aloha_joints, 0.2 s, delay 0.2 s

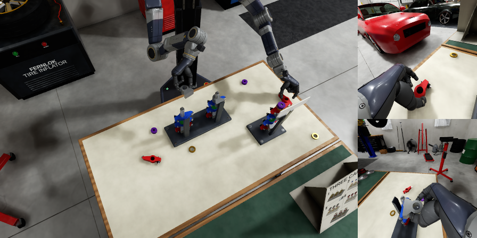R joints -2 38 -38 99 -29 -112 113, 549 -110 269, 61 13 -78, 21 -98 0, 19, tips 15 22 124, 15 68 125, 7 45 63, -10 43 56, -22 42 51. L joints 82 41 -90 78 1 -55 107, 516 491 43, 47 -7 -88, -16 -99 0, 32, tips 15 -14 124, 15 -79 125, 6 -43 74, -10 -41 66, -21 -40 59. Torso joints 637. Base. Camera 1175 -197 1094, -49 4 -87, 12 99 -2
[1.430, 0.721, -1.576, 1.361, 0.012, -0.961, 1.873, 0.33, 0.015, -0.014, 0.124, 0.015, -0.079, 0.125, 0.006, -0.043, 0.074, -0.010, -0.041, 0.066, -0.021, -0.040, 0.059, -0.037, 0.656, -0.665, 1.727, -0.509, -1.954, 1.968, 0.20, 0.015, 0.022, 0.124, 0.015, 0.068, 0.125, 0.007, 0.045, 0.063, -0.010, 0.043, 0.056, -0.022, 0.042, 0.051, 0.637, 0.000, 0.000, 0.000]

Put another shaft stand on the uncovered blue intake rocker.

[1.433, 0.721, -1.578, 1.364, 0.012, -0.962, 1.872, 0.33, 0.015, -0.015, 0.124, 0.015, -0.079, 0.125, 0.007, -0.043, 0.074, -0.010, -0.040, 0.066, -0.022, -0.040, 0.059, -0.113, 0.884, -0.539, 1.344, -0.455, -1.945, 2.031, 0.04, 0.017, 0.044, 0.118, 0.018, 0.045, 0.118, 0.007, 0.044, 0.063, -0.010, 0.043, 0.056, -0.021, 0.042, 0.051, 0.637, 0.000, 0.000, 0.000]
